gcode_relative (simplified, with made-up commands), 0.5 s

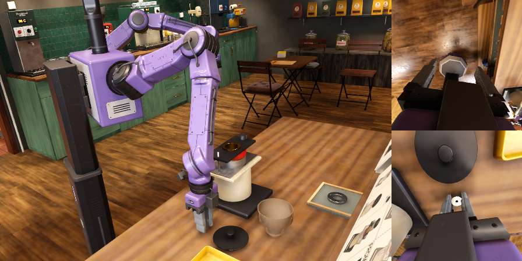R 97 -617 15, 0 0 -100, -94 -35 0, 23. L 586 35 254, 0 0 -100, 0 -100 0, 94. Base. Camera -288 -1295 633, 46 81 -38, 85 -52 -8

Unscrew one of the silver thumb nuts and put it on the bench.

T1 G91 G1 X-0.1 Y-0.6 Z-0.4 A0.0 B0.0 C0.0 S37.1
